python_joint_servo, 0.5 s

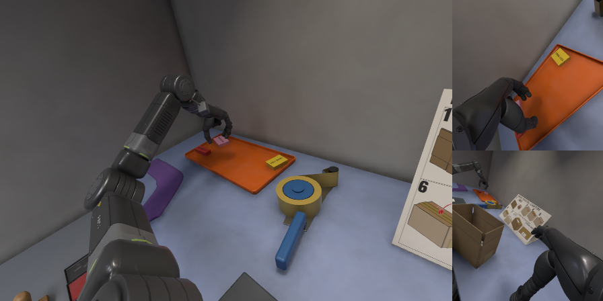R joints 49 72 17 93 124 -103 -17, 384 -401 1039, 0 42 -91, 61 72 33, 96, tips 14 -27 114, 21 121 114, 4 121 116, -13 122 112, -28 116 93. L joints 144 102 -96 81 75 -86 -22, 358 714 925, -10 21 -97, -99 -13 7, 44, tips 15 -17 124, 23 -77 125, 6 -77 125, -10 -40 66, -21 -40 59. Torso joints 140. Base. Head 64 24. Camera 153 84 1239, 29 82 -49, 88 -43 -21
right.servo_j([0.864, 1.253, 0.303, 1.631, 2.163, -1.804, -0.298])
right.gripper.move(0.096)
right.move_thumb(0.014, -0.027, 0.114)
right.move_index(0.021, 0.121, 0.114)
right.move_middle(0.004, 0.121, 0.116)
right.move_ring(-0.013, 0.122, 0.112)
right.move_little(-0.028, 0.116, 0.093)
left.servo_j([2.513, 1.773, -1.683, 1.412, 1.305, -1.507, -0.377])
left.gripper.move(0.044)
left.move_thumb(0.015, -0.017, 0.124)
left.move_index(0.023, -0.077, 0.125)
left.move_middle(0.006, -0.077, 0.125)
left.move_ring(-0.010, -0.040, 0.066)
left.move_little(-0.021, -0.040, 0.059)
torso.move(0.140)
base.move(0.000, 0.000, 0.000)
head.move(1.121, 0.420)

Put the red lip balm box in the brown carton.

right.move_thumb(0.015, -0.027, 0.114)
right.move_ring(-0.013, 0.121, 0.112)
right.move_little(-0.029, 0.117, 0.091)
left.servo_j([2.414, 1.626, -1.717, 0.776, 1.409, -1.212, -0.699])
left.move_thumb(0.015, -0.018, 0.124)
